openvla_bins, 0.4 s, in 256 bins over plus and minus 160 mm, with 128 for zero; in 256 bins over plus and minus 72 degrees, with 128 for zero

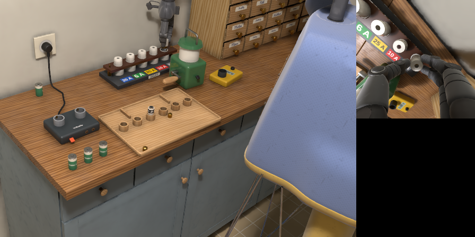R -58 -332 1951, -10 82 57, 12 -56 82, 23, tips 0 -24 177, 15 22 178, -15 23 178. Camera 1817, 9 -82 -57

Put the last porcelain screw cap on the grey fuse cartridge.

127 134 132 128 128 128 14 128 128 128 128 128 128 128 128 128
